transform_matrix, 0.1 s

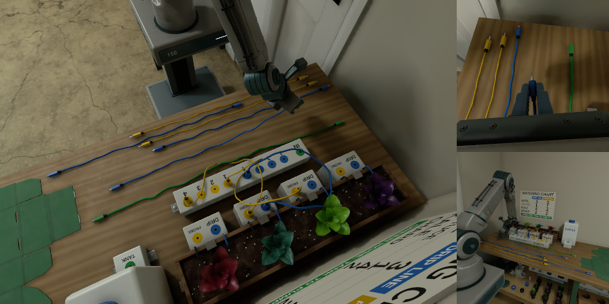R 562 204 71, 2 63 -78, 99 12 12, 11. Camera 891 -186 714, -37 18 -91, 43 90 0
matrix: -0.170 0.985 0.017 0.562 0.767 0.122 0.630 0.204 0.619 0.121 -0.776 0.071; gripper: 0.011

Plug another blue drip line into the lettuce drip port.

matrix: -0.357 0.933 0.047 0.572 0.804 0.281 0.524 0.201 0.475 0.225 -0.851 0.116; gripper: 0.000
